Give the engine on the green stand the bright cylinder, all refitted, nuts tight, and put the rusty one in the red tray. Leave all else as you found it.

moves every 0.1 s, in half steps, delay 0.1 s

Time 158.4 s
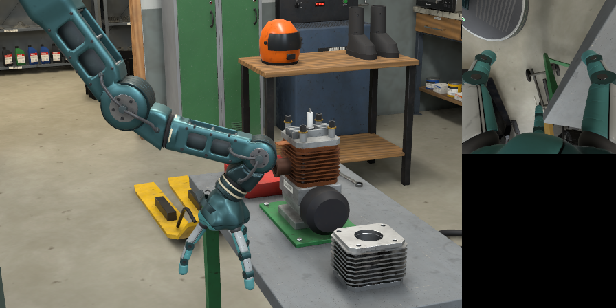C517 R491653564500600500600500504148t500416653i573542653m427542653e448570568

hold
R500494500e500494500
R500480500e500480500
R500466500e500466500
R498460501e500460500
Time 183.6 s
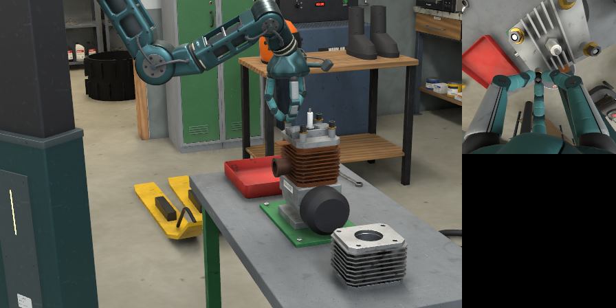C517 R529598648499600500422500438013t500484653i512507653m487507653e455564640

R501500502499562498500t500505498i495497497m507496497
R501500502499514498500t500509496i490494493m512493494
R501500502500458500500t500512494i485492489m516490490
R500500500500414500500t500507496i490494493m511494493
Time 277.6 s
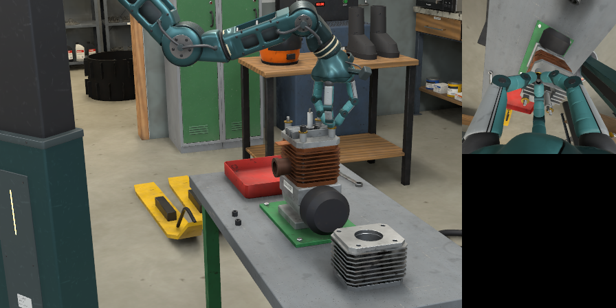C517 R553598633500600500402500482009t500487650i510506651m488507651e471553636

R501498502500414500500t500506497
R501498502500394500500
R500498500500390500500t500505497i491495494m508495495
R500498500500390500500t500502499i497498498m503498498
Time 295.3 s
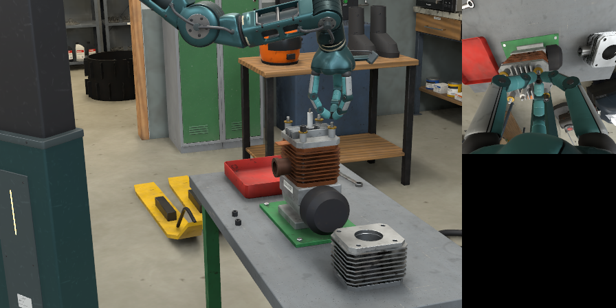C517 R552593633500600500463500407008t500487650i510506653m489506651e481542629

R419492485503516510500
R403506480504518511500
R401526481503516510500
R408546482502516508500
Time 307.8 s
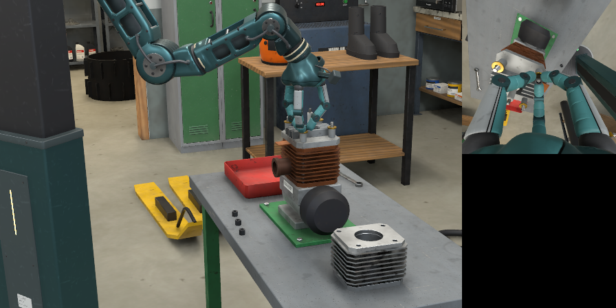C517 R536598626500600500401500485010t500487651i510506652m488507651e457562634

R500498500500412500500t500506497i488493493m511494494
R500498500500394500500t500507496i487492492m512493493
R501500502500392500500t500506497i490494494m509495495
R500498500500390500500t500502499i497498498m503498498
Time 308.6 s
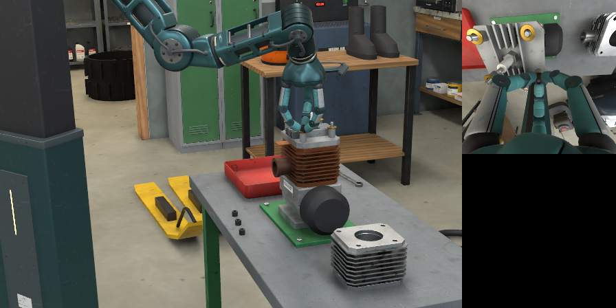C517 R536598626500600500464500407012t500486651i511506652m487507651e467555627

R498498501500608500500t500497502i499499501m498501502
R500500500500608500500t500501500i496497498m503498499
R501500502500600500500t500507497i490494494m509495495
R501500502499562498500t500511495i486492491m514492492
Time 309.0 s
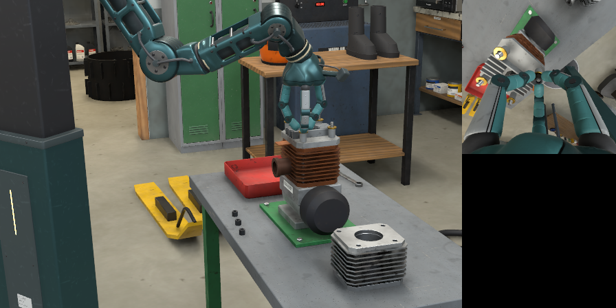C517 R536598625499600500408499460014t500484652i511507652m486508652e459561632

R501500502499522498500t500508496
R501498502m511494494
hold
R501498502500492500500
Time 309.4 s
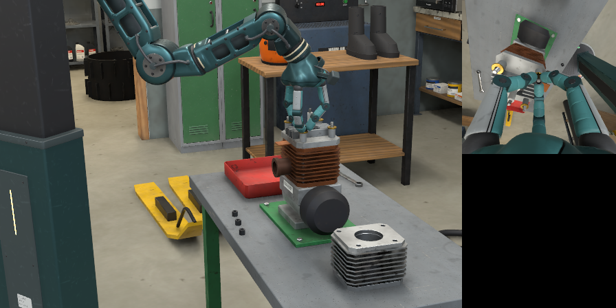C517 R536599626500600501401500487008t500487650i510506651m489507650e457562634

R501498502500454500500
R501498502500414500500
R500498500500396500500
R500498500500392500500t500505498i490495495m508496496
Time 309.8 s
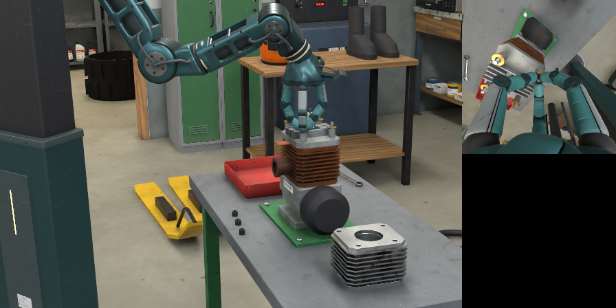C517 R536598626500600500411500455008t500487650i510506651m489507650e459561632

R500498500500390500500t500502499i497498498m503498498
R500498500502406499500t500499500i501500500m499500500
R500500500502484499500t500499500i501501500
R500500500500564500500m499500500
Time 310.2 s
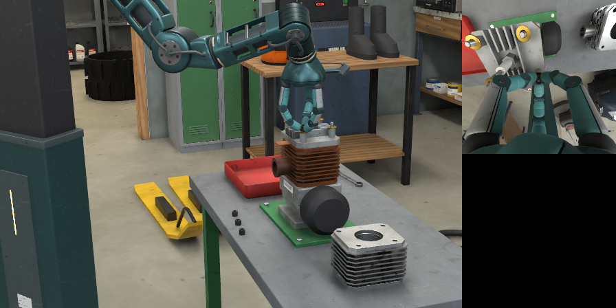C517 R536598626500600500469500405011t500486651i511506651m488507651e468554627

R498500501500602500500
R498498501500610500500t500497501i500500501m497502501
R498500501500610500500t500499501i499499500m500500501
R501500502500600500500t500504498i493496496m506496497
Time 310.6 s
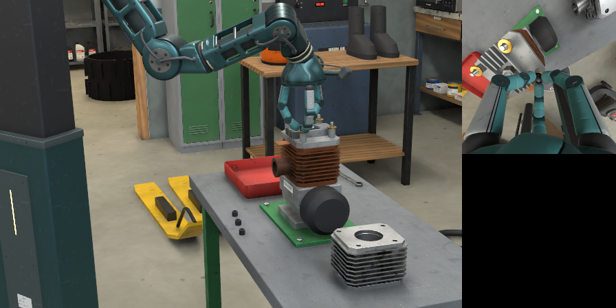C517 R536598626500600500418500442014t500484651i512507652m486508651e461560631

R501500502499562498500t500510496i488493493m513493494
R501500502499516498500t500510496i487492492m512493493
R501500502498458501500t500507497
R500500500498412501500t500505498i489494494m509495495
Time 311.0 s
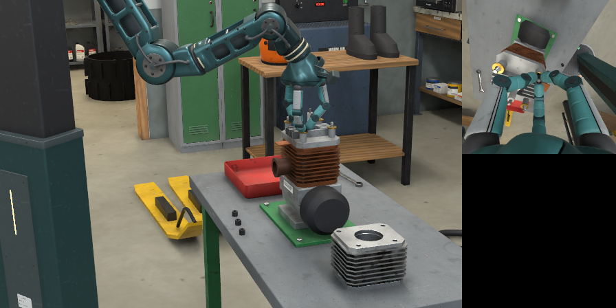C517 R536598626500600500401500485009t500488650i510506651m489507650e457563634

R500500500500394500500t500504498i491495495m508496496
R500500500502390499500i492496496m506496497
R500500500502390499500t500501499i497498499m502499499
R500500500500406500500t500499500i501500500m499500500
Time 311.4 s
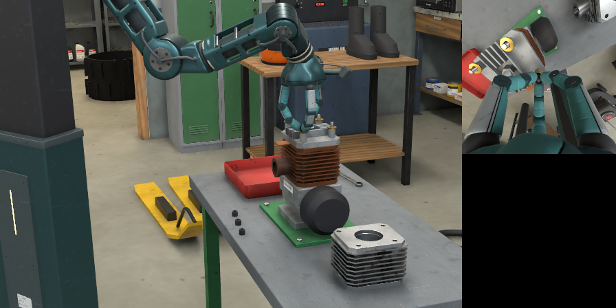C517 R536598626500600500437500423009t500487651i510506651m488507651e463558629

R500500500501484502500t500499500i501501500
R500500500501566502500t500499500m499500500
R500500500500604500500
R498498501499610498500t500497502i499500501m497502502
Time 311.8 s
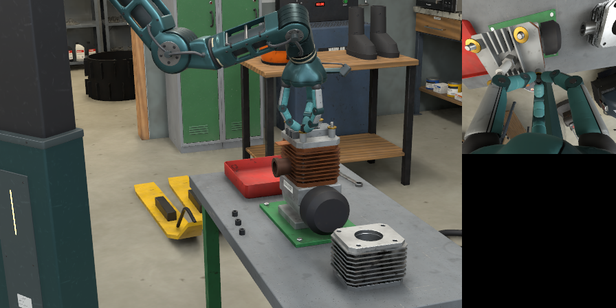C517 R536598626499600500449500414012t500486651i512507651m487508651e465556628

R498498501499608498500t500498501i501500500m499501501
R501500502500600500500t500503499i494497497m505497498
R503500501500562500500t500509496i488493494m512493494
R501500502500516500500t500511495i486492492m514492492
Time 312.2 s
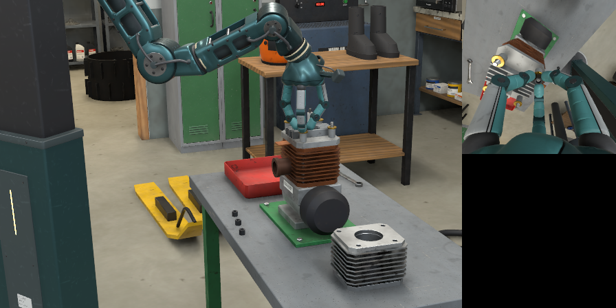C517 R536598626500600500403500477014t500484652i511507652m486508652e458562634

R501500502500458500500
R501500502500412500500
R501500502500394500500
R500500500500390500500t500505497i490495494m509495495
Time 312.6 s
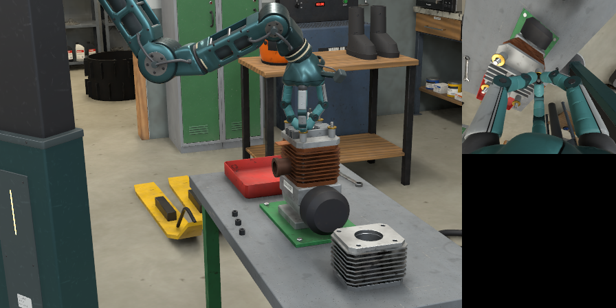C517 R536598626500600500411500455008t500488650i510506651m489507651e459561632

R500500500502390499500t500502499i497498498m503498498
R500498500502406499500t500499500i501500500m499500500
R500498500500484500500t500499500i501501500m499501500
R500500500500566500500t500499500
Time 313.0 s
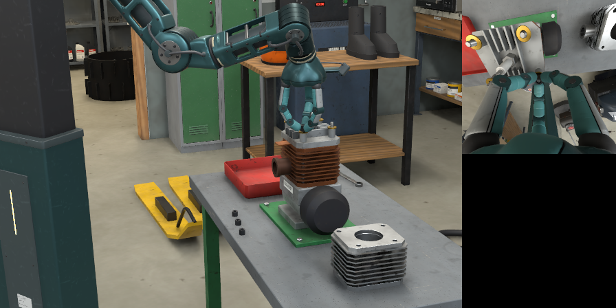C517 R536598626500600500469500405010t500487651i511506651m488507651e468554627

R498500501500602500500
R498500501500608500500t500497501i500500501m498501501
R498500501500608500500t500499501i499499500m501500500
R501500502499600498500t500505498i493496496m507496497
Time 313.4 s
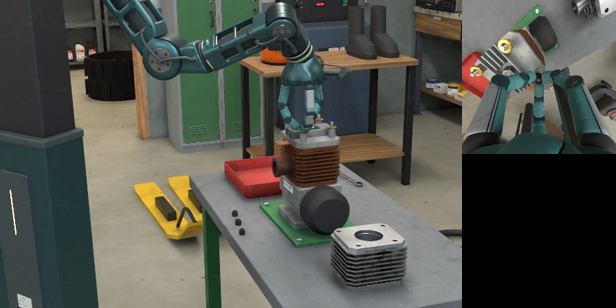C517 R536598626499600500418500442014t500484651i512507652m486508651e461560631

R503500501499562498500t500510495i487493492m513493493
R501500502500514500500t500509495i487493492m512493493
R501498502500458500500t500507497
R500498500500414500500
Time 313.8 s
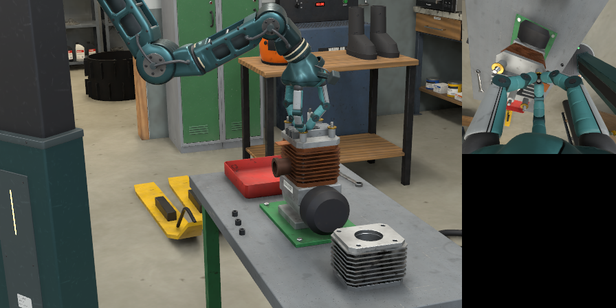C517 R536598626500600500401500485009t500488650i510506651m489507650e457562634

R500498500500394500500t500506498i489494494m509495495
R500498500500390500500t500505498i492495495m507496496
R500498500502390499500t500502499i497498499m503498499
R500498500502406499500t500500499i501500500m499500500
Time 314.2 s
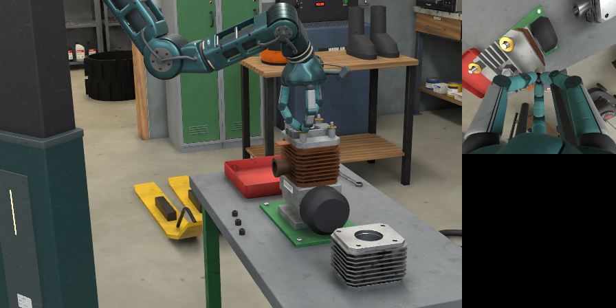C517 R536598626500600500436499423009t500487651i510506651m489507650e463558629

R500498500500484500500t500499500
R500500500500566500500
R498500501500602500500
R498500501500610500500t500496502i502501502m497502502
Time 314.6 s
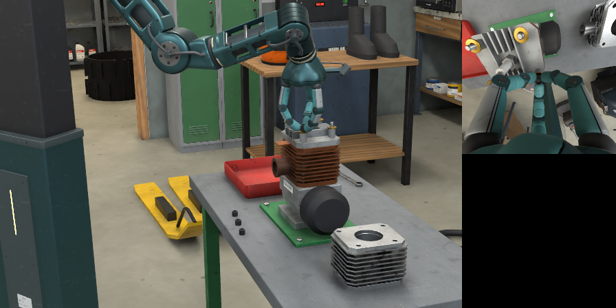C517 R536598626500600500449500414012t500486651i511506651m487508651e465556628

R500500500500608500500t500501500i497498499m503498499
R501500502499600498500t500507497i491495495m509495496
R501500502499562498500t500511495i486492491m514492492
R501500502500516500500t500508496m512493493
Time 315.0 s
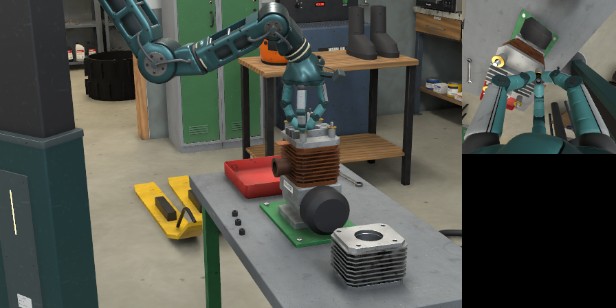C517 R536598626500600500403500477011t500486651i511506651m487507651e458562634

R501498502500458500500i488493493
R500498500500414500500t500505497i489494494m509495495
R500498500500394500500t500507497i488493493m511494494
R500498500500392500500t500505497i491495495m508495495
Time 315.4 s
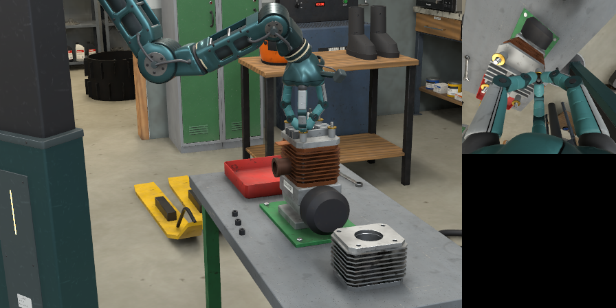C517 R536598626500600500411500455009t500487651i510506651m488507651e459561632

R500498500500392500500t500502499i497498498m503498498
R500498500502406499500t500499500i501500500m499500500
R500498500502482499500t500499500i501501500
R500500500500564500500
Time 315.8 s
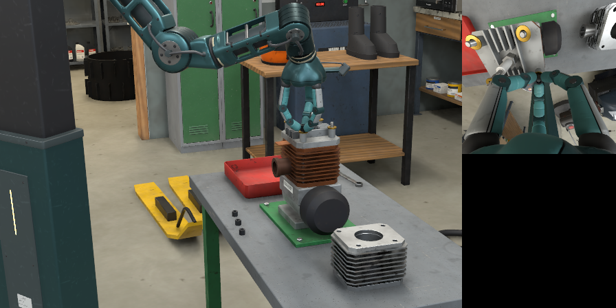C517 R536598626500600500468500405011t500486651i511507651m487507651e468554627

R498500501498602501500
R498498501500610500500t500499502i500500502m498501502
R500500500499610498500t500497502i498499502
R501502502499600498500t500501500i498499499m502499499
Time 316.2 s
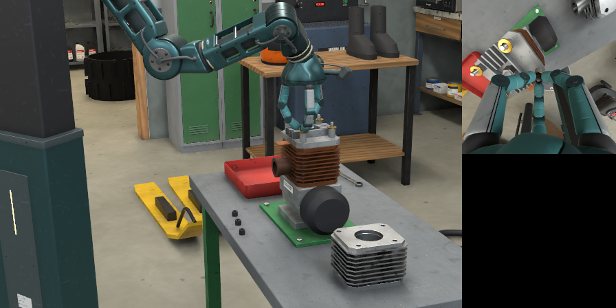C517 R536598626499600500418500442014t500485651i512507652m486508652e461560631

R501500502499562498500t500508497i491495495m511494495
Rt500512495i486492491m516491492
R501500502500502500500t500510495m514492492
Rt500506497i488493493m511494494
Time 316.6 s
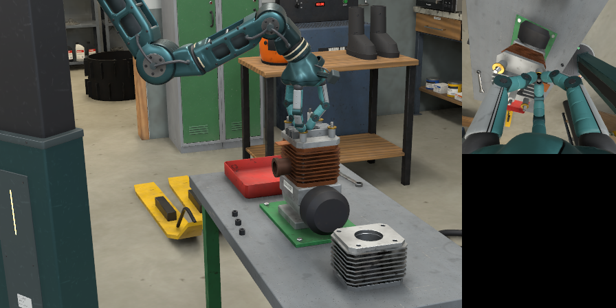C517 R536598626500600500401500487009t500488651i511506652m488507651e457563635

R500498500500492500500t500506497m511494494
R500498500500454500500t500507496i487493492m512493493
R500500500500414500500
R500500500500396500500t500508496i487492492m513493492
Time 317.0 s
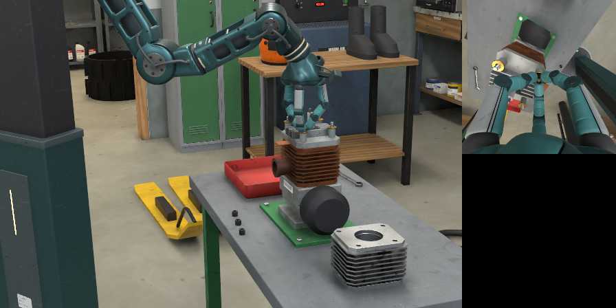C517 R536598626500600500404500472009t500488651i510506652m489507651e458562633

R500498500500392500500t500506497i490494494m510494494
R500498500500390500500t500502499i497498498m503498498
R500498500500406500500t500499500i501500500m499500500
R500498500501484502500t500499500i501501500m499501500
